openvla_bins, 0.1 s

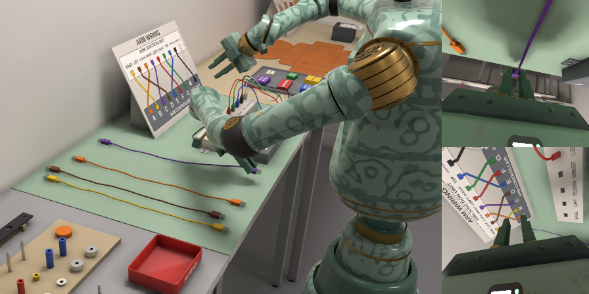R -15 -233 1610, -71 46 53, 52 85 -5, 23. L 78 53 1421, 59 80 13, 37 -40 84, 15. Base. Camera 729, 7 -89 -45

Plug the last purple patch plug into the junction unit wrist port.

127 129 128 109 141 142 53 135 115 118 131 125 134 0 128 128 128
